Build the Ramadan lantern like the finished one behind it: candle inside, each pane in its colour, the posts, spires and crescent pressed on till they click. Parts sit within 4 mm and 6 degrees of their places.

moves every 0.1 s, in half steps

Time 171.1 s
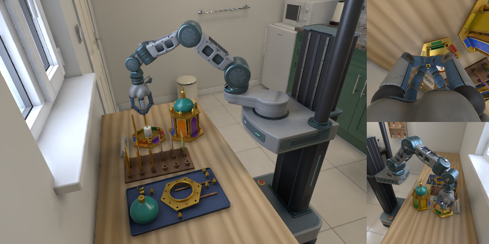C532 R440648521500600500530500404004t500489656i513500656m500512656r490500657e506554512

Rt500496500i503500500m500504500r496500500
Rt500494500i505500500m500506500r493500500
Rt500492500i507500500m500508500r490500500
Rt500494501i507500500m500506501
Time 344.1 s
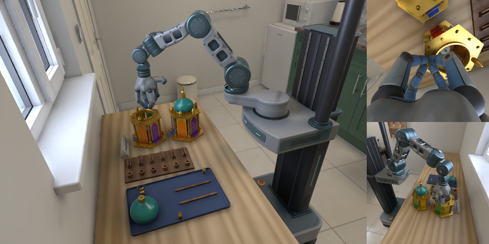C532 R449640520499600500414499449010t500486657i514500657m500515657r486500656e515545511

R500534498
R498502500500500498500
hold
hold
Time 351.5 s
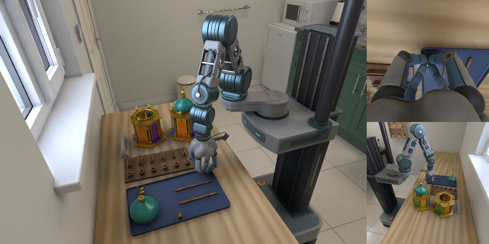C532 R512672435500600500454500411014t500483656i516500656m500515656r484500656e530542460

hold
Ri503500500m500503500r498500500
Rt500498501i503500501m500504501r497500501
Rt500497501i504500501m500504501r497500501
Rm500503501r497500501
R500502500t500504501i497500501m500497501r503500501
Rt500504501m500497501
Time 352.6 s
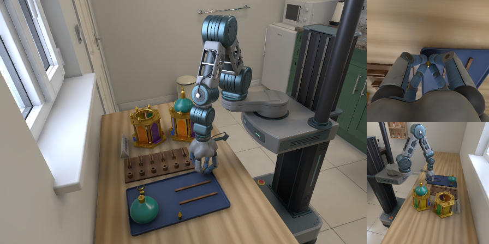C532 R512673435500600500454500411013t500485659i516500658m500517658r484500658e529542459

Rt500505497i493500496m500493496r507500496
Rt500509494i486500492m500486492r514500492
Rt500513492i481500488m500481488r519500488
Ri482500490m500482490
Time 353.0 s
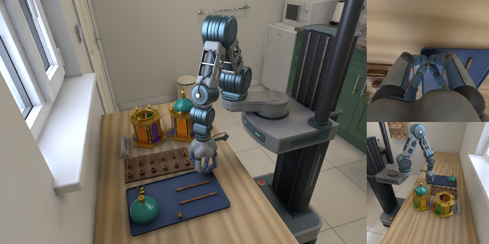C532 R512673435500600500454500411010t500486657i515500657m500515657r485500657e529542459

Rr517500490
Rt500511494
hold
R500498500
R500486500
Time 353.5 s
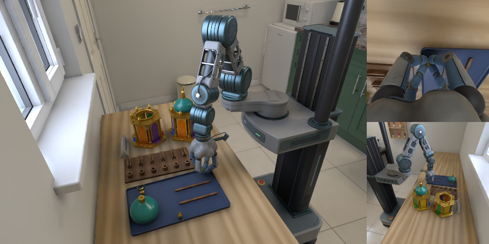C532 R512672435500600500454500411010t500486657i515500657m500515657r486500657e529542460

R498472502
R492456510500504500500
R482448520500508500500
R461446541500518500500
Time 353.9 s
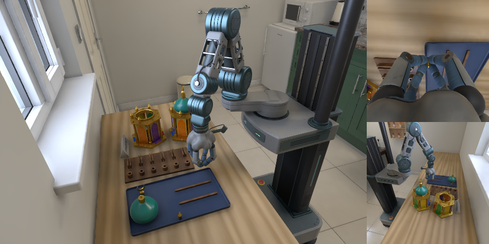C532 R509663437500600500451500413010t500486657i515500657m500515657r486500657e533538467

R443450561500528500500
R435456571500534500500
R435458569500538500500
R439460565500538500500
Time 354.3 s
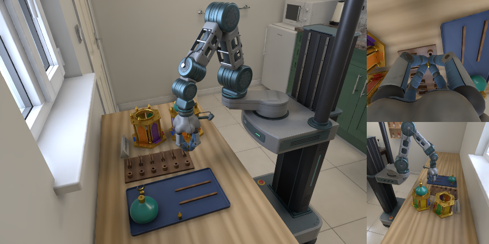C532 R495653452500600500430500429010t500486657i515500657m500515657r486500657e534535481

R443462561500538500500
R445464559502540500500
R445466559502540500500
R447466559500538500500
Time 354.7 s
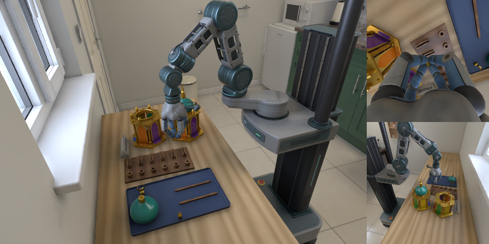C532 R483645464500600500412500452010t500486657i515500657m500515657r486500657e534535488

R447464559500538500500
R443462561500538500500
R441462563502538500500
R437458567502538500500
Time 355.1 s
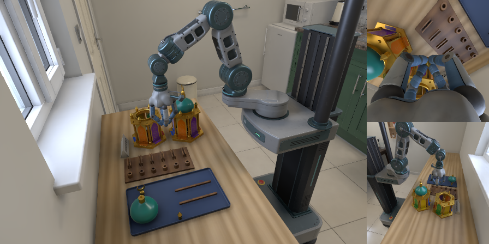C532 R471637478500600500402500478010t500486657i515500657m500515657r486500657e531535493

R433458571500536500500
R435468569500530502500
R443482563500522502500
R461502541500512500500
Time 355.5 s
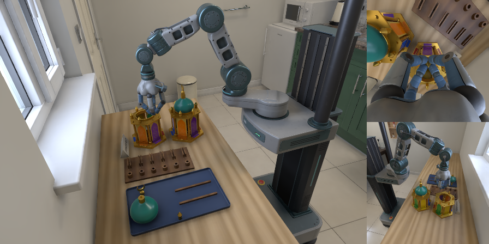C532 R458631492500600499400500498010t500486657i515500657m500515657r486500657e525538497

R480520522
R492522506
R500514500
R502506498
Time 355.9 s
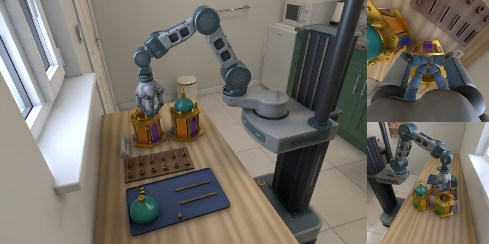C532 R456635493501600499400501499010t500486657i515500657m500515657r486500657e521539498

hold
hold
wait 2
R502502500500500506500
R504504498496500512500
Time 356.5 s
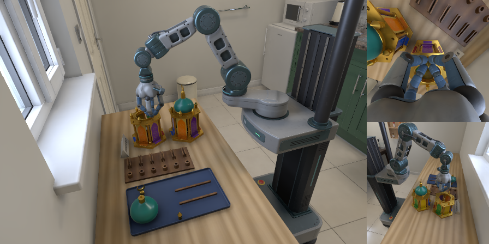C532 R456635493499600500400499499010t500486657i515500657m500515657r486500657e522539498

R504506498496500512500
R502508500498500508500
R500510500
R500510500
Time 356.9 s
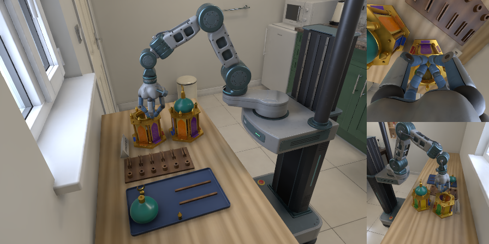C532 R457637493493600498400493499010t500486657i515500657m500515657r486500657e525538499

R500512500
R500512500
R500512500
R500510500
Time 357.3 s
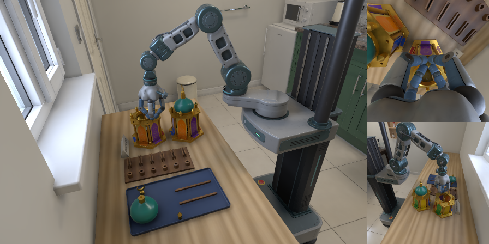C532 R456639493493600498400493499010t500486657i515500657m500515657r486500657e524538499

R500512500
R500516500
R500520500t500510495i482500489
R500522500
